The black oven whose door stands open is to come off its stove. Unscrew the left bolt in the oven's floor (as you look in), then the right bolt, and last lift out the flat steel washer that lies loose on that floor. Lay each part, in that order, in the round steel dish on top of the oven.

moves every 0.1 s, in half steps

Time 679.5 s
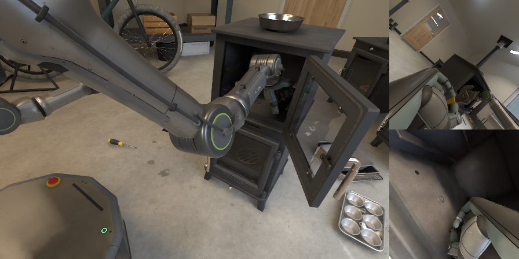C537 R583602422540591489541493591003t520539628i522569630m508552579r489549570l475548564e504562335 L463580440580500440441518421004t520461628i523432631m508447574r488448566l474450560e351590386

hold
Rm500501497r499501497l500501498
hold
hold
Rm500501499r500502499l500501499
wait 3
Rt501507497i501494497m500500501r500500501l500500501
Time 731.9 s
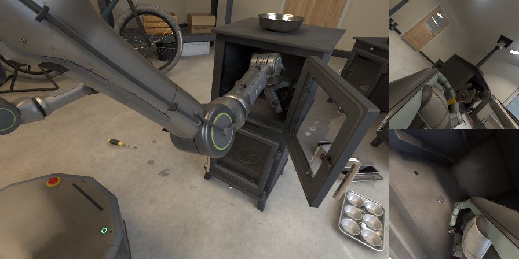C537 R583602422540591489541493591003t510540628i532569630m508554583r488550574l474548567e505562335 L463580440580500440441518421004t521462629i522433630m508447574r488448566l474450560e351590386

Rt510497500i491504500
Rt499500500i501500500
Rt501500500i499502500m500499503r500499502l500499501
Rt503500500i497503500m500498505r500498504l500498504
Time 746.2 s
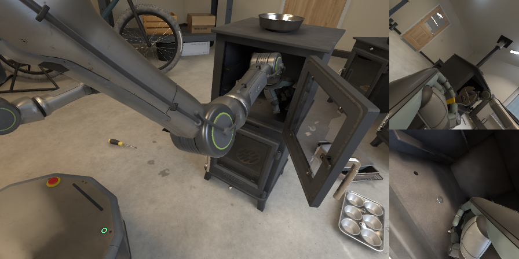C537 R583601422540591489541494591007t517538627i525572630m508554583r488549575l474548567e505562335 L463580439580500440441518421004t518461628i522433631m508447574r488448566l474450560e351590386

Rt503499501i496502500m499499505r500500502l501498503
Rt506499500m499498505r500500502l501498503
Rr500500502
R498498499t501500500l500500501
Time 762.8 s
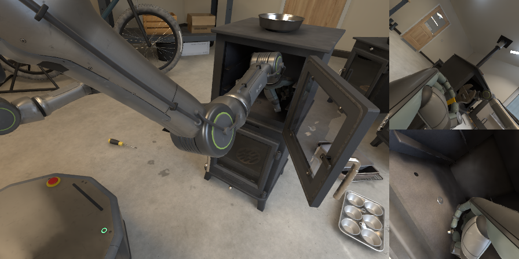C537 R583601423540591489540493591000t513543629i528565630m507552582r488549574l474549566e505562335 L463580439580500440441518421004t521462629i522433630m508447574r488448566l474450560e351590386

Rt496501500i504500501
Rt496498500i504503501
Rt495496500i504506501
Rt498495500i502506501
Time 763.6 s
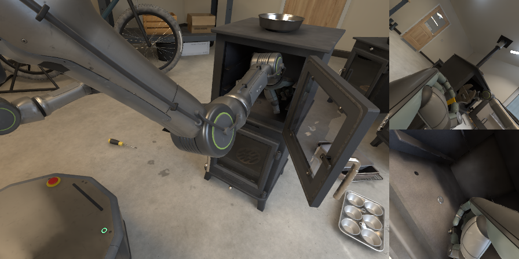C537 R583601422539591489540494591009t519536628i523574630m507552582r488549574l474549566e505562335 L463580440580500440441518421004t521462629i522433630m508447574r488448566l474450560e351590386

Rt505503499i498495499
Rt502509498i501490498
Rt500511497i501489497
Rt498509497
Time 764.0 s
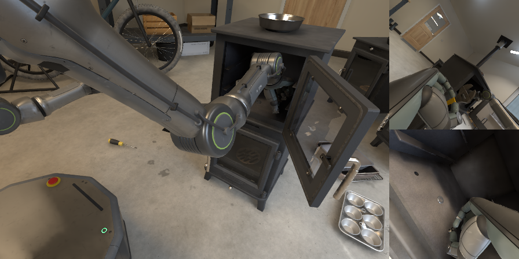C537 R583601423539591489540494591004t521539629i521569631m507552582r488549574l474549566e505562335 L463580439580500440441518421004t521462629i522433630m508447574r488448566l474450560e351590386

Ri501492496
Rt498509496i502492496
Rt498510496i503491496
Rt498511496i504492497
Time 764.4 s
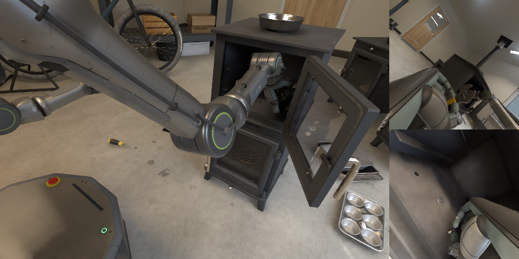C537 R583601423540591489540493591003t517539630i524567630m507552582r488549574l474549566e505562335 L463580439580500440441518421004t521462629i522433630m508447574r488448566l474450560e351590386

Rt497512495
Ri502492497
Rt500512495
Rt501512496
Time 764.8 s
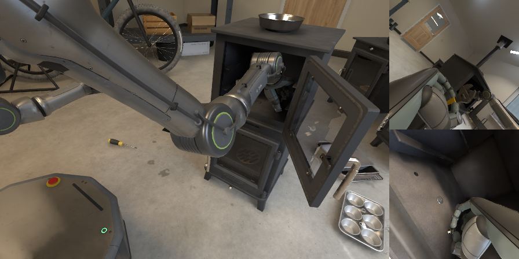C537 R583601423540591489540493591000t513543628i528564629m507552582r488549574l474549566e505562335 L463580439580500440441518421004t521462629i522433630m508447574r488448566l474450560e351590386

Rt496500500i503502501
Rt495497500i506504501
Rt496496500i505505501
Rt501494500i500506501
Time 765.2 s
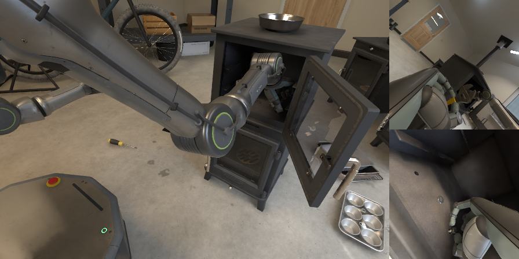C537 R583602422539591489540494591002t508541628i534568630m507552582r488549574l474549566e505562335 L463580440580500440441517421004t521462629i522433630m508447574r488448566l474450560e351590386

Rt508495500i493506501
Rt512496500i489505501
Rt511498500i491502500
Rt506502499i495498499
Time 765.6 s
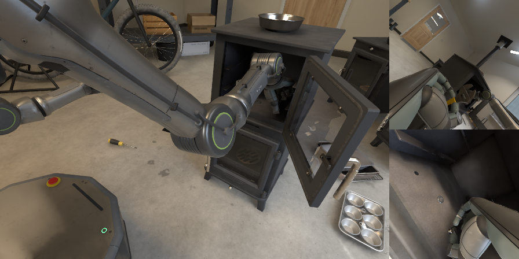C537 R583601422539591489540494591009t521536628i522574631m507552582r488549574l474549566e505562335 L463580440580500440441518421004t521462629i522433630m508447574r488448566l474450560e351590386

Rt502507498i499492498
Rt501511497i501489497
Rt499509498i502490497
Rt499508497
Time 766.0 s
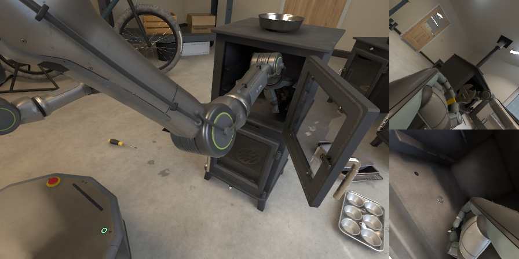C537 R583601422540591489540494591003t521539629i522569631m507552582r488549574l474549566e505562335 L463580439580500440441518421004t521462629i522433630m508447574r488448566l474450560e351590386

Rt498509497
Rt498509496i503491495
Rt497510496i503491496
Rt498511496i503491496
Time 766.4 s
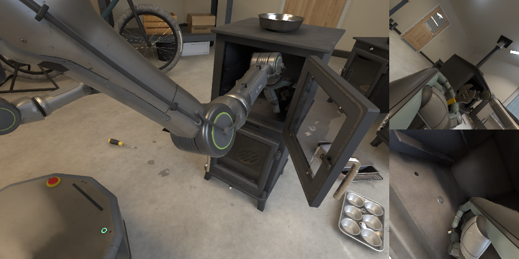C537 R583601423540591489540494591002t516540629i525566629m507552582r488549574l474549566e505562335 L463580440580500440441518421004t521462629i522433630m508447574r488448566l474450560e351590386

Rt498512495i502492497
hold
Rt500512496i500492498
Rt497503499i503501502
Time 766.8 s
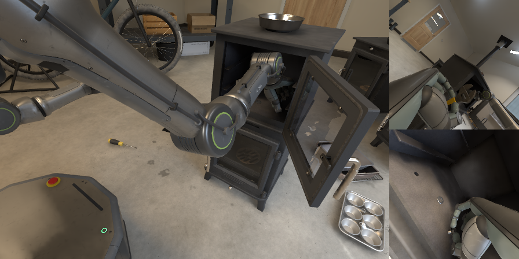C537 R583601423540591489540494591000t511541630i529564629m507552582r488549574l474549566e505562335 L463580440580500440441518421004t521462629i522433630m508447574r488448566l474450560e351590386

Rt496500499i504504502
Rt496498498i505506501
Rt499495499i502507501
Rt505495500i495506501
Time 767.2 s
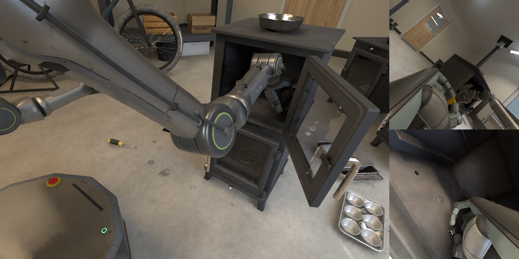C537 R583602422539591489540494591004t508539628i533570630m507552582r488549574l474549566e505562335 L463580440580500440441517421004t521462629i522433630m508447574r488448566l474450560e351590386

Rt511496500i490505500
Rt512497500i489503500
Rt508500500i493499500
Rt504505499i498494499
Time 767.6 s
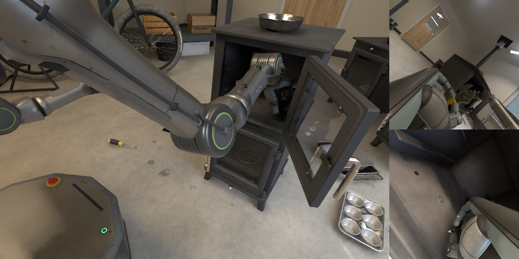C537 R583601422539591489540494591009t521536628i521573631m507552582r488549574l474549566e505562335 L463580440580500440441518421004t521462629i522433630m508447574r488448566l474450560e351590386

Rt501510497i501490497
Rt501511497i502489497
Rt499509498i502491497
Rt498509497i502491496
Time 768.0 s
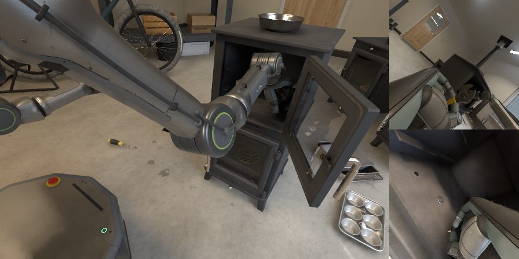C537 R583601422540591489540494591004t520539629i522569631m507552582r488549574l474549566e505562335 L463580439580500440441518421004t521462629i522433630m508447574r488448566l474450560e351590386

Rt497509496
Rt498510496i503491496
Rt498511495
Rt498512495i503491496
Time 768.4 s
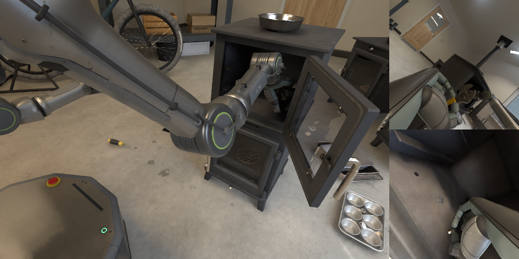C537 R583601423540591489540494591001t515540629i526566629m507552582r488549574l474549566e505562335 L463580440580500440441518421004t521462629i522433630m508447574r488448566l474450560e351590386

Rt499512495
Rt500512495i501492497
hold
Rt496501499i504502502
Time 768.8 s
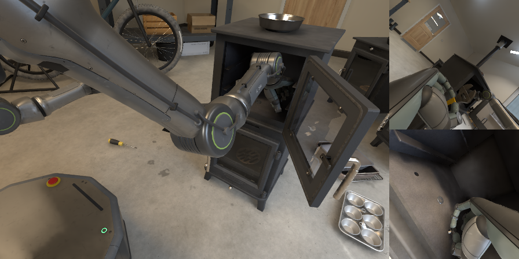C537 R583601423539591489540494591000t512541630i530563629m507552582r488549574l474549566e505562335 L463580439580500440441518421004t521462629i522433630m508447574r488448566l474450560e351590386

Rt495499499i505505502
Rt497498499i504506502
Rt503496500i499507502
Rt509496499i492506500
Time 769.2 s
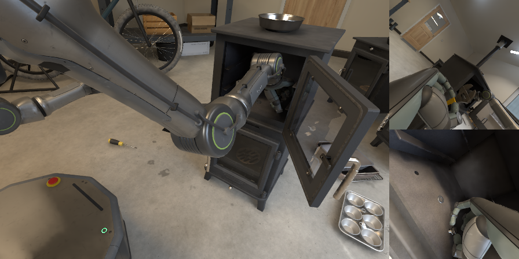C537 R583602422539591489540494591005t510539629i531571631m507552582r488549574l474549566e505562335 L463580440580500440441517421004t521462629i522433630m508447574r488448566l474450560e351590386

Rt512496500i488505500
Rt509498500i491502500
Rt505502499i496496499
Rt502508498i500491498
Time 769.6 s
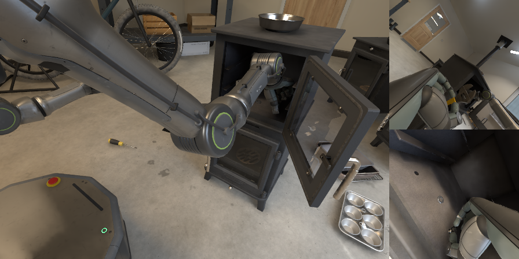C537 R583601422539591489540494591007t521537628i521572630m507552582r488549574l474549566e505562335 L463580440580500440441518421004t521462629i522433630m508447574r488448566l474450560e351590386

Rt501511497i502489497
Rt499509498i502491497
Rt498509497
hold
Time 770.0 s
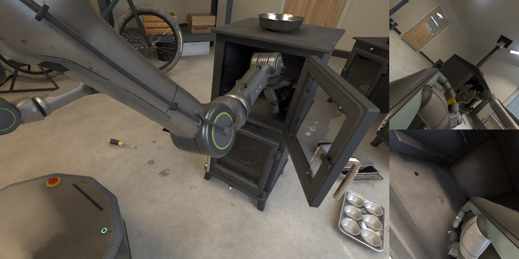C537 R583601423540591489540494591003t519539629i522568630m507552582r488549574l474549566e505562335 L463580439580500440441518421004t521462629i522433630m508447574r488448566l474450560e351590386

Rt499509496
Rt499510496i502493497
Rt499510495
Ri502493497
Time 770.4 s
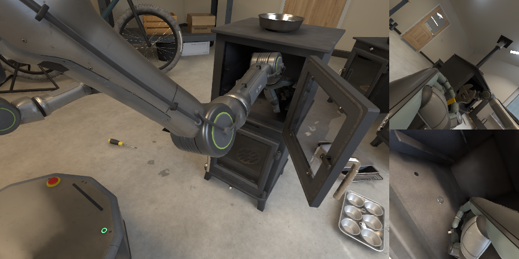C537 R583601423540591489540494591002t516540630i525567629m507552582r488549574l474549566e505562335 L463580440580500440441518421004t521462629i522433630m508447574r488448566l474450560e351590386

Rt500511495i502493497
Rt500511495
Rt498500499i502502501
Rt497497499i502505502
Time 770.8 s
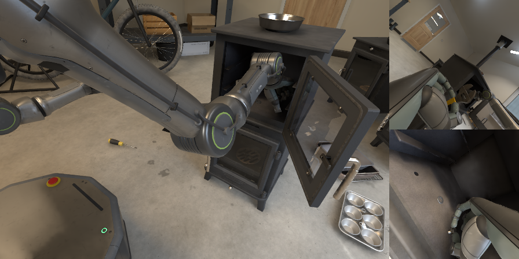C537 R583601423539591489540494591001t514540629i528566629m507552582r488549574l474549566e505562335 L463580440580500440441518421004t521462629i522433630m508447574r488448566l474450560e351590386

Ri502506502
Rt501497499i500506501
Rt505498500i496504500
Rt508498500i493503500
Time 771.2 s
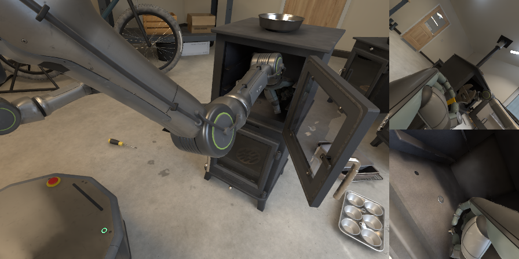C537 R583601422539591489540494591008t516537628i526573630m507552582r488549574l474549566e505562335 L463580440580500440441518421004t521462629i522433630m508447574r488448566l474450560e351590386

Rt507498500i493501500
Rt505501500i497498500
Rt502506498i500493498
Rt501511497i502489497
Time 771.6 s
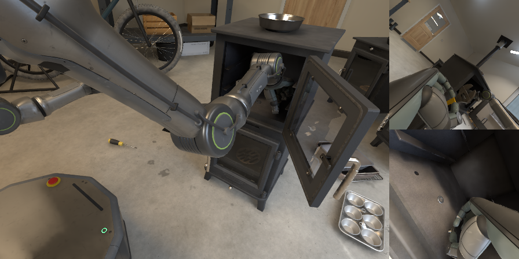C537 R583601422539591489540494591004t522539627i522570630m507552582r488549574l474549566e505562335 L463580440580500440441518421004t521462629i522433630m508447574r488448566l474450560e351590386

Rt498510498i501490497
hold
Rt499509497
hold
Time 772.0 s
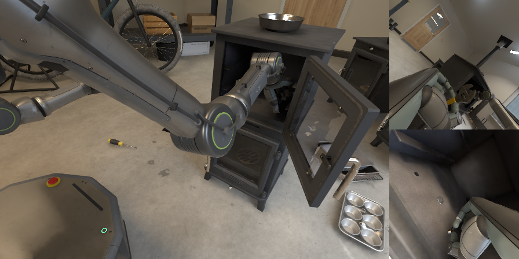C537 R583601423540591489540494591003t519539629i522568630m507552582r488549574l474549566e505562335 L463580439580500440441518421004t521462629i522433630m508447574r488448566l474450560e351590386

hold
Rt500509496i502493497
hold
hold
Rt499509495
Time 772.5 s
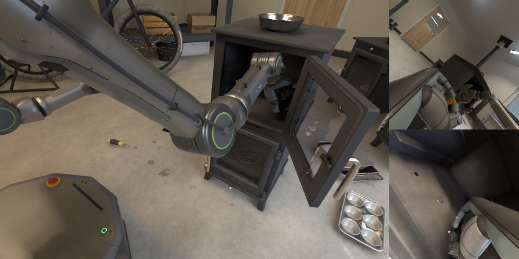C537 R583601423540591489540493591003t519539630i523568630m507552582r488549574l474549566e505562335 L463580439580500440441518421004t521462629i522433630m508447574r488448566l474450560e351590386

Rt501509495
Rt501505497i501498499
Rt500499499i500504500
Rt500496499i501506500
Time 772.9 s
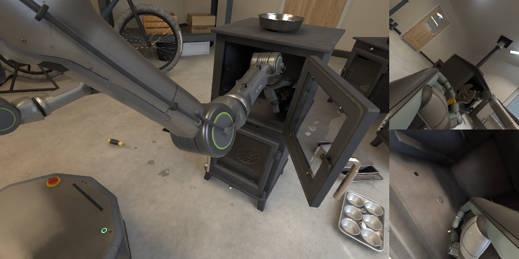C537 R583601422540591489540494591003t519540629i524568630m507552582r488549574l474549566e505562335 L463580439580500440441518421004t521462629i522433630m508447574r488448566l474450560e351590386

Ri500506501
Rt501497500i499503501
hold
Rt502500500i498500500
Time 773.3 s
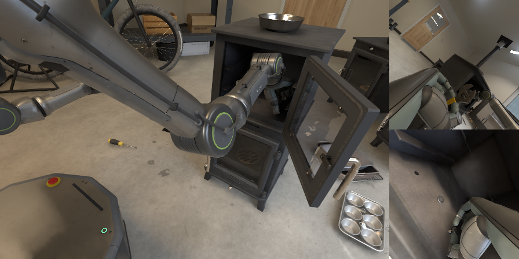C537 R583601422539591489540494591009t519536628i523574631m507552582r488549574l474549566e505562335 L463580440580500440441518421004t521462629i522433630m508447574r488448566l474450560e351590386

Rt499500500i500501500
Rt501500500i499502499m500500504r500500502l500499501
Ri499502499m500500506l501498504
Rr500500502
R498496499498496493500r500500502l501499503
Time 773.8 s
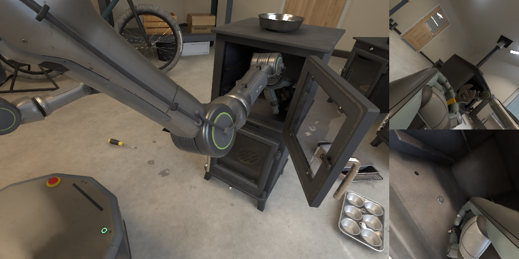C537 R583601422539591489540494591010t521536628i521576630m507552588r488549576l475547570e505562335 L463580440580500440441518421004t521462629i522433630m508447574r488448566l474450560e351590386

R496496499497490486500r500500502
R496496499497484480500r500499502
R496496499496482477500
R496496499497484480500
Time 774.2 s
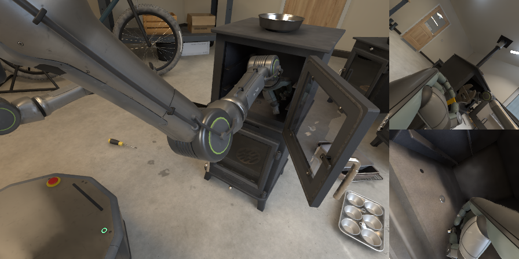C537 R583601422548587491533492594011t521536628i521576630m507552588r488548578l475546571e503564333 L463580439580500440441518421004t521462629i522433630m508447574r488448566l474450560e351590386

hold
hold
hold
hold
Rt500502500i500497500
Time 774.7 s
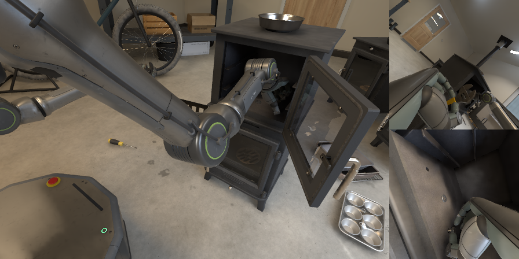C537 R583601422553584492528491595011t521536628i521576630m507552588r488548578l475546571e502565332 L463580440580500440441518421004t521462629i522433630m508447574r488448566l474450560e351590386

Rt500505500i500495500
Rt500504500i500495500
Ri501495500
Rt500497500i501495500
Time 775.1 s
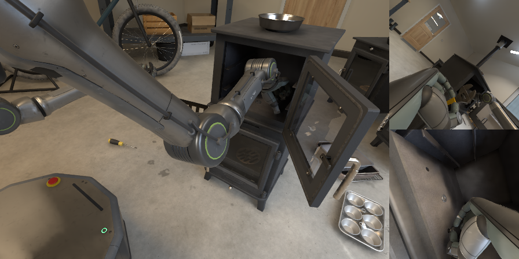C537 R583601422553584492528491595004t521539628i521571630m508552588r488548578l475546571e502565332 L463580439580500440441518421004t521462629i522433630m508447574r488448566l474450560e351590386

Ri501495500
Ri500495500
Rt500501499i500499499
Rt501506498i501495497m500500498r500500498l500500498
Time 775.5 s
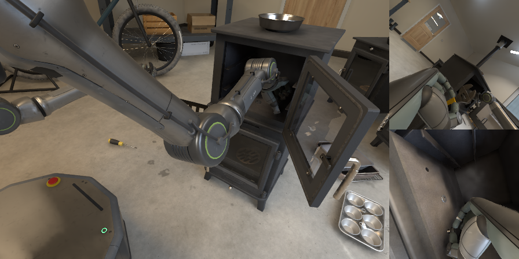C537 R583601423553584492528491595005t521537628i522567631m508552588r488548578l475546571e502565332 L463580440580500440441518421004t521462629i522433630m508447574r488448566l474450560e351590386

Rt501510496i502492494m500500496r500500496l501500497
hold
Rt501506498i501494497m500500496r500500497l501501497
Ri501493496m500500496r500500497l501500497
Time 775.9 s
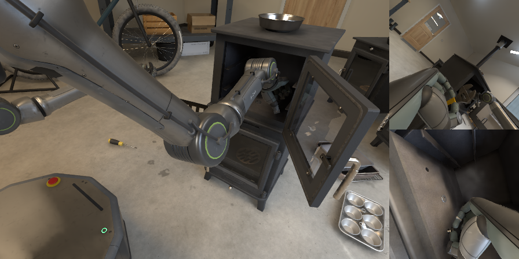C537 R583601423553584492528491595002t521540627i522567629m508552584r488548574l475547567e502565332 L463580440580500440441518421004t521462629i522433630m508447574r488448566l474450560e351590386

Rt501507497m500500496r500500497l500500497
Rt501508497i501492496m500500496r500501497l500500497
Ri501491495m500500496r500501497
Rt501509496r500501497l500501498
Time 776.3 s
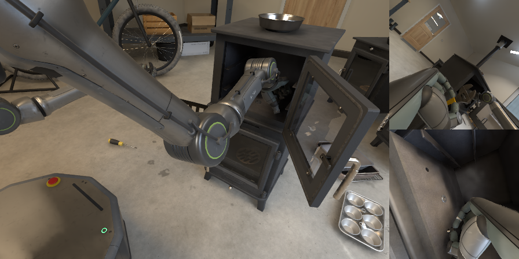C537 R583601423553584492528491595002t521540627i522567630m508552578r489548570l475547564e502565332 L463580440580500440441518421004t521462629i522433630m508447574r488448566l474450560e351590386

Rm500501497r499501497l500501498
hold
R499496497
R501492498m500500499r500502499l500501499
R501490498
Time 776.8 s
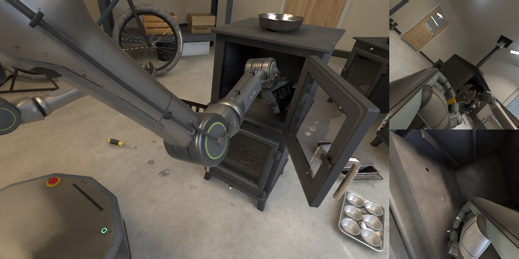C537 R583601423553584492528491595002t521540627i522567630m508553575r488550568l474548562e502565332 L463580440580500440441517421004t521462629i522433630m508447574r488448566l474450560e351590386

R501486498
R499486497
hold
hold
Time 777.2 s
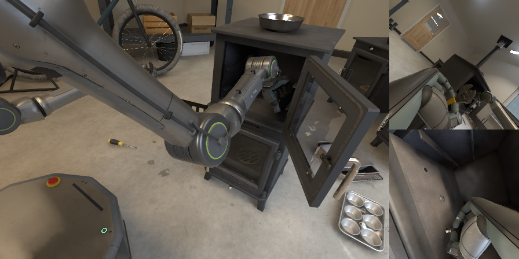C537 R583599422553584492529491595002t521540627i522567630m508553575r488551567l474549561e502565332 L463580439580500440441518421004t521462629i522433630m508447574r488448566l474450560e351590386

hold
R499488502
R499482502
R499474502
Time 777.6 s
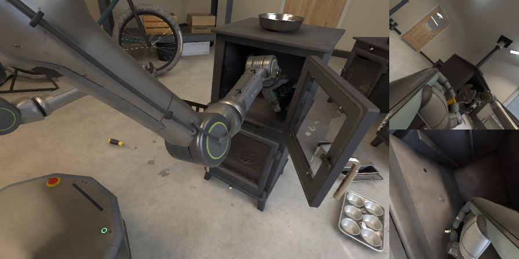C537 R583598422553584492528491595002t521540627i522567630m508553575r488551567l474549561e502565332 L463580439580500440441518421004t521462629i522433630m508447574r488448566l474450560e351590386

R497472501
R497470501
R497472501
Rt501511496i502489495r500501499l500501499
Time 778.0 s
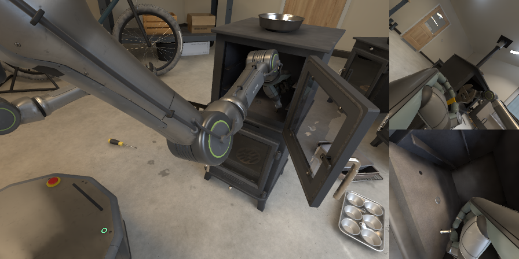C537 R583594423553584492528491595002t521540627i522567629m508553575r488551567l474549561e503564332 L463580440580500440441518421004t521462629i522433630m508447574r488448566l474450560e351590386

hold
hold
hold
R494490500
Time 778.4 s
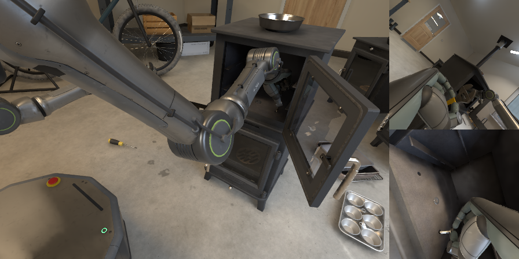C537 R583593423553584492528491595002t520540628i522566631m508553575r488552566l473550560e504564332 L463580440580500440441518421004t521462629i522433630m508447574r488448566l474450560e351590386

R489486500
R473480498504502501500
R456478496507504503500
R440478494509506505500
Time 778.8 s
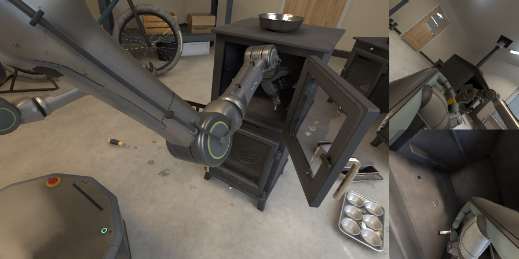C537 R580591423553585493529490595002t520540628i522566631m508553575r488552566l473550560e502565331 L463580440580500440441518421004t521462629i522433630m508447574r488448566l474450560e351590386

R430476493511508506500
R425474484512508507500
R422468475516508508500
R415462459521510512500
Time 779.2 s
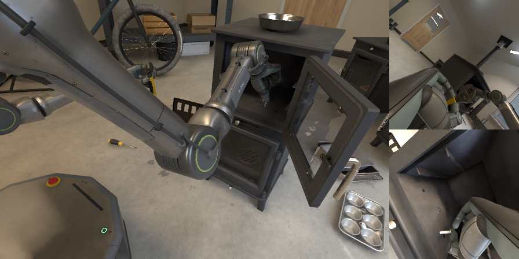C537 R569588421550587497533484593002t520540628i522566631m508553575r488552566l473550560e497570328 L463580440580500440441518421004t521462629i522433630m508447574r488448566l474450560e351590386

R408454444524512516500
R403448433527514519500
R404440432527512519500
R416420440525510518500
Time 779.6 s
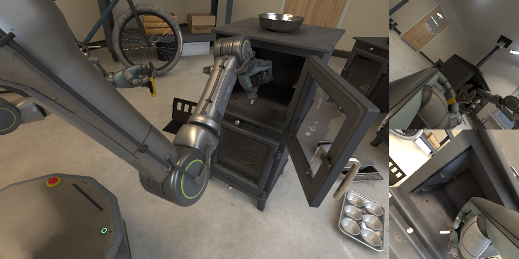C537 R554580412542590507541474587002t520540628i522566631m508553575r488552566l473550560e491577317 L463580439580500440441518421004t521462629i522433630m508447574r488448566l474450560e351590386

R432398455522508515500
R452376473518506509500
R470362489513502505500
R482354497510500502500
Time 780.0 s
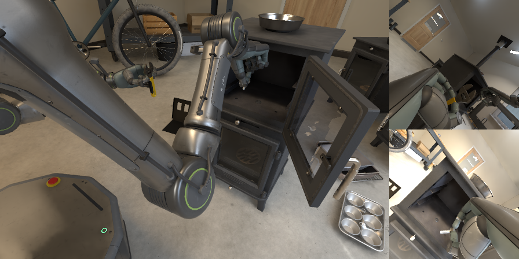C537 R545563407537591516546467582002t520540628i522566631m508553575r488552566l473550560e495575313 L463580440580500440441518421004t520462629i522433630m508447574r488448566l474450560e351590386

R489348502508500501500t502511494
R490348505506500500500
R490346505506500500500
R490346505506500500500
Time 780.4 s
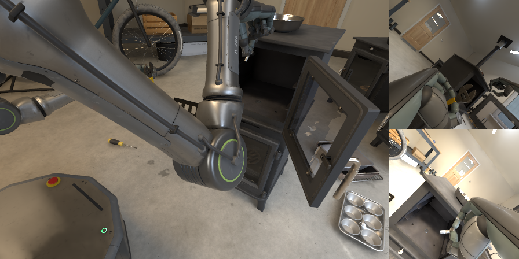C537 R543540408537591520546463581002t520540628i522566631m508553575r488552566l473550560e509563319 L463580440580500440441518421004t520462629i522433630m508447574r488448566l474450560e351590386

R493348508508500501500
R502352518509498505500
R516364532508498512500
R540396554507496522500
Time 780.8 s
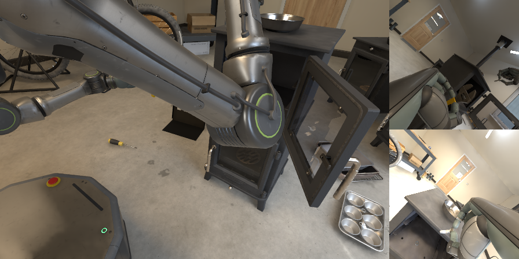C537 R543517410535590525546461579002t521540628i522567631m508553575r488552566l473550560e523546327 L463580439580500440441518421004t520462629i522433630m508447574r488448566l474450560e351590386

R562432575508494531500
R579466590507494537500
R590488596508494541500
R592498597508494541500
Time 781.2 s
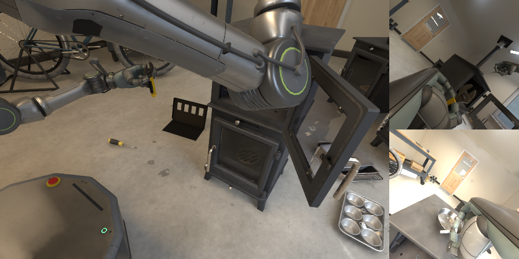C537 R553509423517595528551468580002t521540628i522567631m508553575r488552566l473550560e530531333 L463580440580500440441517421004t520462629i522433630m508447574r488448566l474450560e351590386

R590504594509494540500
R581510586507494537500
R570518574507494533500
R553530557506494528500
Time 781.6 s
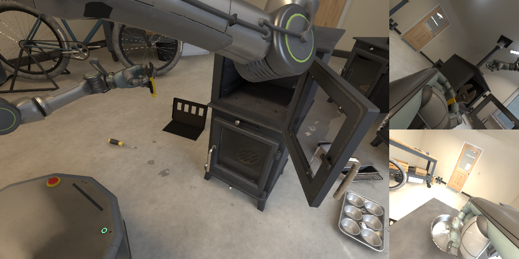C537 R566511438494595530554478581002t521540628i522567631m508553575r488552566l473550560e532521341 L463580440580500441441517421004t520462629i522433630m508447574r488448566l474450560e351590386

R538540540505494521500
R527550530504496519500
R520554520503496516500
R517556517501496513500
